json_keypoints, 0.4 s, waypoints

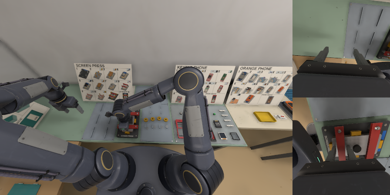R 290 135 45, 0 0 -100, 100 1 0, 34. L 336 456 141, -1 0 -100, 0 -100 0, 82. Base. Camera 48 5 664, 62 2 -79, 3 -100 0
{"right": {"points": [290.1, 135.0, 165.0, 262.8, 134.5, 45.0, 316.8, 135.2, 44.9]}, "left": {"points": [336.8, 455.9, 261.2, 336.1, 404.6, 141.2, 336.1, 506.9, 141.1]}, "base": [0.0, 0.0, 0.000]}

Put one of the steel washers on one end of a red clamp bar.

{"right": {"points": [293.0, 101.4, 193.7, 265.7, 104.4, 73.8, 319.3, 98.1, 73.6]}, "left": {"points": [337.3, 456.8, 260.6, 336.4, 404.9, 140.9, 335.9, 507.2, 140.3]}, "base": [0.2, -0.1, -0.001]}
